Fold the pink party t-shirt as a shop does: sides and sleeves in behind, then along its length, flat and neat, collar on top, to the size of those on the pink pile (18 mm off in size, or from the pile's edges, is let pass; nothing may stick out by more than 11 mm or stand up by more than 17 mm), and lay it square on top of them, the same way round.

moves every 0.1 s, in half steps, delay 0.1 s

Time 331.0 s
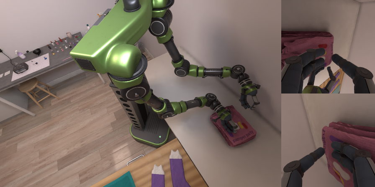C556 R616726314541555427482583552013t500484645i512515647m488514647e508689344 L643706344514573434525432431013t500516645i512485646m488486646e550687424

R494520498 L489472544518498503500
R494514498m500501500 L490484540515498504500
R495510496 L491492536515498504500
R497508498 L492496534513500502500
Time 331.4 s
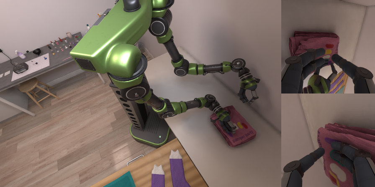C556 R615730314541555427482583552012t500484645i512514647m488513647e509689344 L641701353513581442528441424013t500516645i512485646m488486646e549687426

R497506498m500502500 L493496530512500501500
Rm500503500 L494498525510500503500
R497494498 L494498521509500502500
R497486498 L495498516506500502500
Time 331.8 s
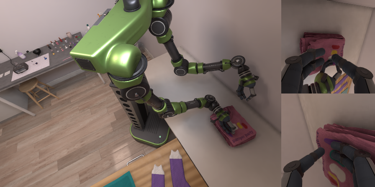C556 R615731314541555427482583552012t500484645i512514647m488513646e509689344 L640701359512585448529447420013t500516645i512485646m488486646e549687427

R497470500 L495498514504500501500
R497458500i500502500m500503500 L496498509504498501500
R497452500i500501500
R498452499m500500501 L496498502
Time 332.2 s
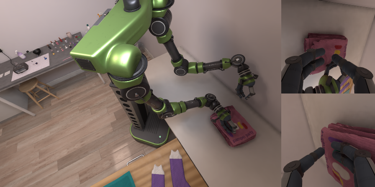C556 R615727314541555427482583553013t500484645i512515647m488515646e508690343 L640701361512586450529449419013t500516645i512486646m488486646e549688427

R498466499m500499500
Rm500498500
hold
hold
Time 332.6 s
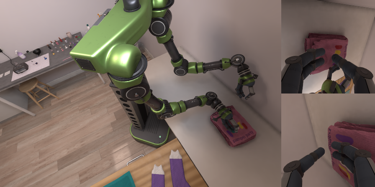C556 R615721314541555427482583552014t500484645i512515647m488515646e506690343 L640701361512586451530450419013t500516645i512485646m488486646e549688427

R508488493500498500500
R520478487502498501500
R538474476
R554480468
R566492462
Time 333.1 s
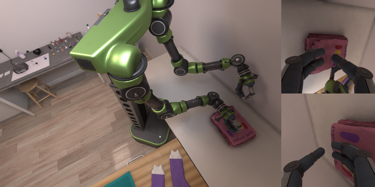C556 R618719312541556428481583553013t500484645i512515647m488515646e508689343 L640701361512586451530450419013t500516645i512485646m488486646e549688427

R567504460
R555516466
R537526478
R518534489
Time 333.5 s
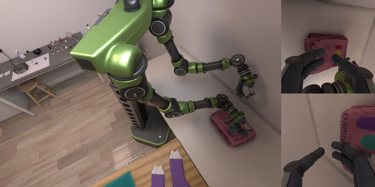C556 R628718306541556427481583553013t500484645i512515647m488515646e520684342 L640701361512586451530450419013t500516645i512486646m488486646e549688427

R506536495
R498536499
R498532499
R497528500
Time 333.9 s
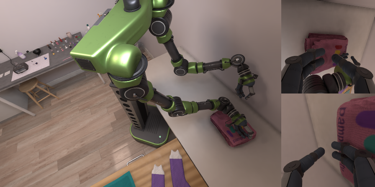C556 R632725304541556428481583553013t500484645i512515647m488515646e524681342 L640701361512586451530450419013t500516645i512486646m488486646e549688427

R497524500
R497520500
R498516499
R498512499
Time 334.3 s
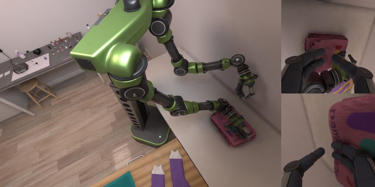C556 R632729304541556428481583553013t500484645i512515646m488514646e527680342 L640701361512586451530450419013t500516645i512486646m488486646e549688427

R497510498
hold
R496502499
R497490500
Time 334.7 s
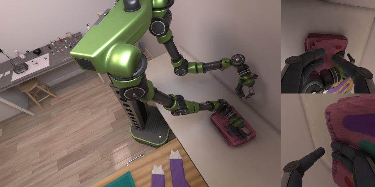C556 R632732304541556428481583553012t500484645i512514646m488514646e528679343 L640701361512586451530450419013t500516645i512486646m488486646e549688427

R497480500m500501501
R498466499i500502501
R497456498
R497450498
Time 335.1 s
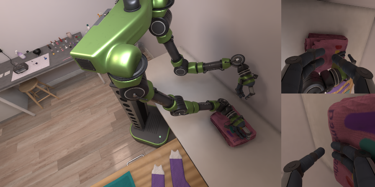C556 R632729304541556428481583553013t500484645i512514646m488515647e526680342 L640701361512586451530450419013t500516645i512486646m488486646e549688427

R497450500i500499500
R496456509m500500499
R493462520
R488472539
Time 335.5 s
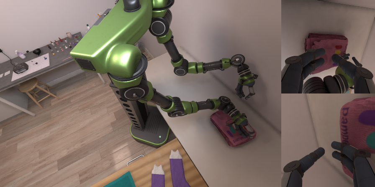C556 R632721305541556428481583553013t500484645i512515647m488515647e523682342 L640701361512586451530450419013t500516645i512486646m488486646e549688427

R485482554
R483492562
R482502564
R486516552
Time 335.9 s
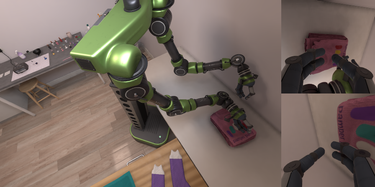C556 R630718313541556428481583553013t500484645i512514647m488515646e521683345 L640701361512586451530450419013t500516645i512486646m488486646e549688427

R490528537
R493534520 L498498499
R494538508
R496536502
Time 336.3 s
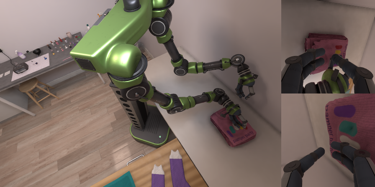C556 R629722320541555428481583553013t500484645i512514647m488515646e522682348 L640701361512586451530450419013t500516645i512485646m488486646e549688427

R497532500
R498526499
R498524499
R497520498
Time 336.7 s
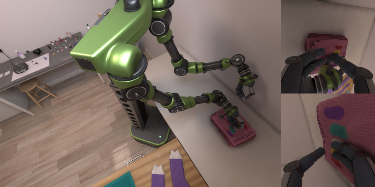C556 R628728321541555428481583553013t500484645i512514647m488515646e524681349 L640701361512586451530450419013t500516645i512486646m488486646e549688427

R498516499i500501500
R497514498m500500501
R498510499m500501501
R497508498
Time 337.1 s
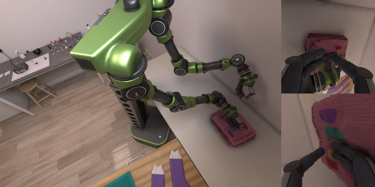C556 R629731321541556428481583553012t500484645i512513646m488513646e526679349 L640700361512586451530450419013t500516645i512486646m488486646e549688427

R497502498i500503500m500502501
R496492499
R496482499
R496468499m500502500
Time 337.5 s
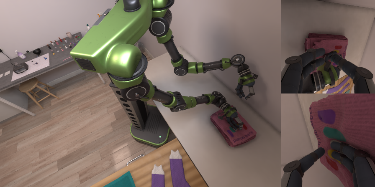C556 R629731321541556428481583553012t500484645i512514646m488514647e526679349 L640701361512586451530450419013t500516645i512485646m488486646e549688427

R497456498i500502501
R498450499i500502501
R498452499i500500501m500499500
R497466500i500499500m500499500
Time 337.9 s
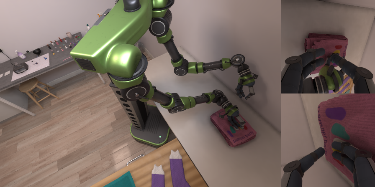C556 R628725321541556428481583553014t500484645i512516647m488516647e523682348 L640701361512586451530450419013t500516645i512486646m488486646e549688427

hold
hold
hold
hold
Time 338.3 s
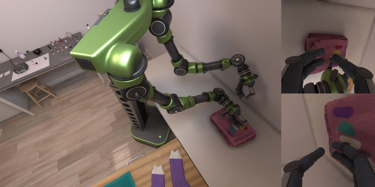C556 R628721321541556428481583553014t500484645i512515647m488515647e521682348 L640701361512586451530450419013t500516645i512486646m488486646e549688427

R495488504
R492478514
R488476529500500497500
R484482541
R483492550
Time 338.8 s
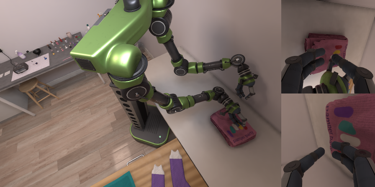C556 R628719323541555428481583553014t500484645i512515647m488515647e520683348 L640701361512586451530450419013t500516645i512486646m488486646e549688427

R482502551
R485516544
R487528530
R492536517
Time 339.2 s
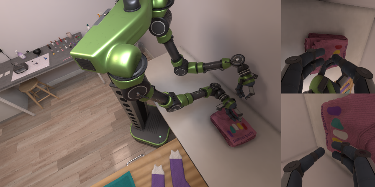C556 R625718330542555427482583552014t500484645i512515647m488515647e520683352 L640701361512586451530450419013t500516645i512486646m488486646e549688427

R495538506
R497534500
R498532499
R497528498
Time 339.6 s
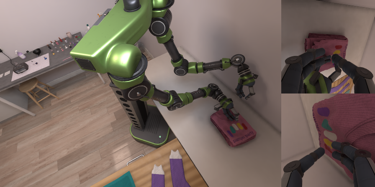C556 R624724334541555427482583552014t500484645i512515647m488515647e522681353 L640701361512586451530450419013t500516645i512486646m488486646e549688427

R496524499
R497518500
R497514500
R498510499
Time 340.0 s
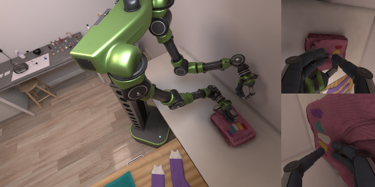C556 R624730334541555427482583552013t500484645i512514647m488514647e524680354 L640701361512586451530450419013t500516645i512486646m488486646e549688427

R497508498
R498504499
hold
R498492499
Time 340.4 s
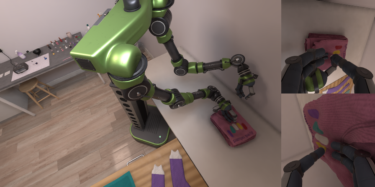C556 R624731334541555427482583553013t500484645i512514647m488514647e525679355 L640701361512586451530450419013t500516645i512486646m488486646e549688427

R497482498m500501500
R497468498
R497458498
R497452498
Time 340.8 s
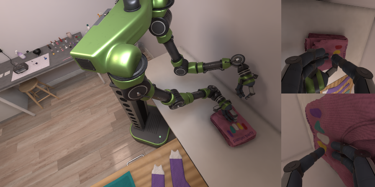C556 R624729334541555428482583553013t500484645i512514647m488514647e523680354 L640701361512586451530450419013t500516645i512486646m488486646e549688427

R497452500
R496466499
hold
R498494499
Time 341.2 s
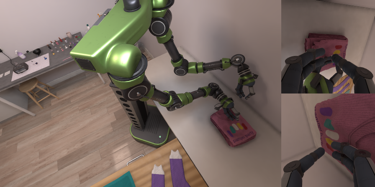C556 R624722334541555428482583553013t500484645i512515647m488515647e520682353 L640701361512586451530450419013t500516645i512485646m488486646e549688427

hold
hold
R494490498505502504500t500495500i500504500m500504500 L497500498t500505500i500495500m500495500
R489482494509502504500t500487500i500513500m500513500 L496500495t500513500i500487500m500486500
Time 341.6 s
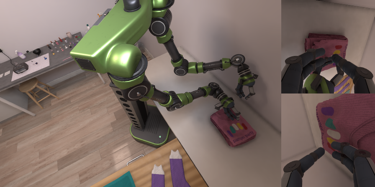C556 R624721334541555428482583553013t500484645i512515647m488515647e520682353 L640701361512586451530450419013t500516645i512486646m488486646e549688427

R483470492517502508500t500480500i500521500m500520500 L496502489t500521500i500479500m500479500
R478462489523502510500t500475500i500526500m500526500 L495504486503502500500t500525500i500474500m500474500
R475454486528504513500t500473500i500528500m500528500 L495504486t500527500i500472500m500472500
R472452484531504516500t500472500i500528500m500528500 L495504486t500527500i500471500m500471500
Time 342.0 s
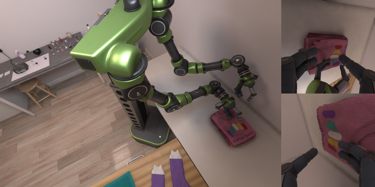C556 R622717333538563432479577560050t500466646i512533647m488533647e517684351 L640701360512587451529450418051t500535645i512467647m488467647e549688427

R470454483532504517500t500472500i500525500m500526500 L495504486502500501500t500526500i500476500m500476500
R470458483532502517500t500477500i500524499m500524499 L496504489t500521500i500481500m500481500
R470462483532502517500t500485499i500515499 L496504489502500501500i500486499m500486499
R470462483532502517500i500508499 L497504490t500508499i500490499m500490499
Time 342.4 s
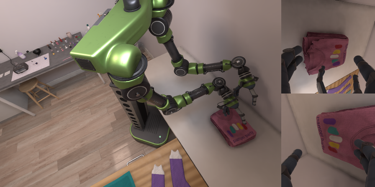C556 R618711331531576443474564572109t500435646i512562648m488562648e514686348 L639702358511587452529451418108t500564646i512438647m488438647e549687426

R469464482532502517500 L496502489503500500500
R470466480531502518500i500501500 L496502492t500502500m500498500
R470468480531502518500 L496502492
R470470480531502518500 L495504494
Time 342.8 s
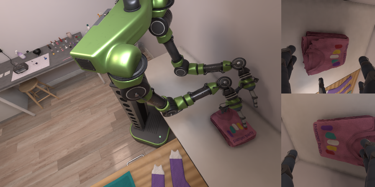C556 R613705328522588459469546583126t500425645i512574646m488574646e515687345 L639703357511588453529452417126t500575645i512426646m488426646e549687425

R470472480532504517500 L496502495
R470476480532504517500 L496502495
R471480478530502517500
R473484480528502516500 L498500496502500501500
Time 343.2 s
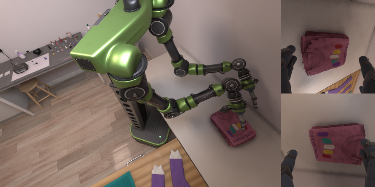C556 R608700325512596477467526591126t500425645i512574646m488574647e517685341 L639704356511588454529453417126t500575646i512426646m488426646e549687425

R478488483523502512500 L497500498
R484490488517502508500
R489494494509500504500
hold
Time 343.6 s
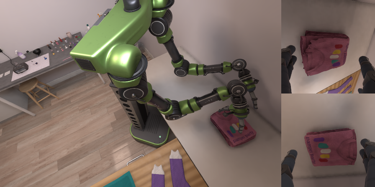C556 R604698322503600494467507594126t500425645i512574646m488574647e520684338 L639704355510588454530453417126t500575646i512426646m488426646e549687424

hold
hold
hold
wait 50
R489498504497500500500 L491494508498500499500
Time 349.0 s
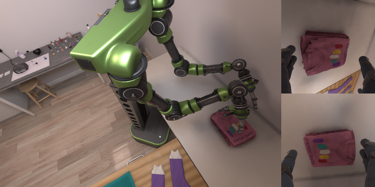C556 R603698322502600495466505594126t500425645i512574646m488574647e520684337 L638704355510588454530453417126t500575646i512426646m488426646e549687425

R477496510496502499500 L484488518
R462492521492500497500 L473482532497500498500
R451486529488500496500 L468474543495500496500
R442484534486500495500 L461470553494500498500
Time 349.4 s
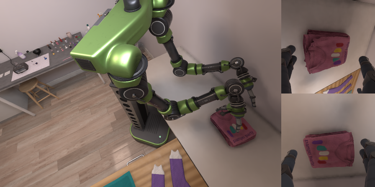C556 R600697323502600493467508594126t500425645i512574646m488574647e518685338 L637703358511588453529452417126t500575646i512426646m488426646e547688426

R438484539484500495500 L457466558494500498500
R434486541484500495500 L455466561494500498500
R432484541482500494500 L455466561492500497500
R432484541482500494500 L455466561492500497500
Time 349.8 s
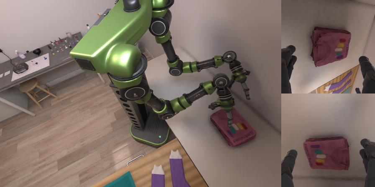C556 R589694331506598482467519593126t500425645i512574646m488574647e509689341 L629697369513585450529448419126t500575646i512426646m488426646e541691431

R432484541484500495500 L455466561492500497500
R436486539485500496500 L457468558494500498500
R442486534486500495500 L461470553494500498500
R452488527488500496500 L468476543
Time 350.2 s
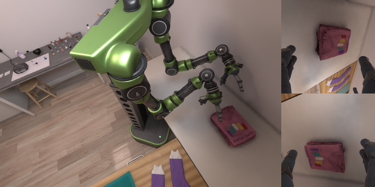C556 R578692338510596473468529590126t500425645i512574646m488574647e501692344 L622691379515583446528444422126t500575646i512426646m488426646e533693435

R464492518492500497500 L474482531
R477496510496500499500 L484490518
R489498504
hold
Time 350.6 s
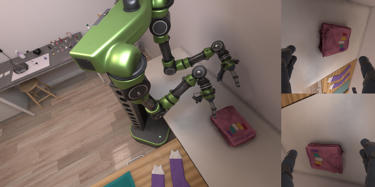C556 R572690341511594468468534589126t500425645i512574646m488574647e496693344 L618688384515582445527443423126t500575646i512426646m488426646e530694437

hold
L498498499498500499500
hold
hold
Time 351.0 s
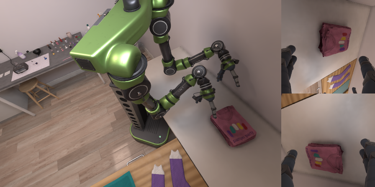C556 R572690341511594468468534589126t500425645i512574646m488574647e496693345 L618688384515582444527443423126t500575646i512426646m488426646e530694437

L497498500500500500500
hold
hold
hold
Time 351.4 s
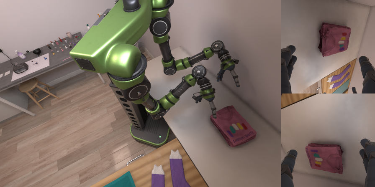C556 R572690341511594468468534589126t500425645i512574646m488574647e496693345 L618688384515582444527442423126t500575646i512426646m488426646e529694437

hold
hold
hold
hold
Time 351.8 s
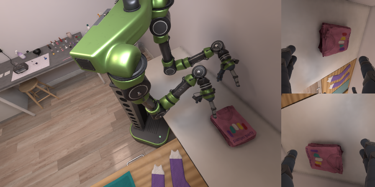C556 R572690341511594468468534589126t500425645i512574646m488574647e496693345 L618688385515582444527442423126t500575646i512426646m488426646e529694437

done
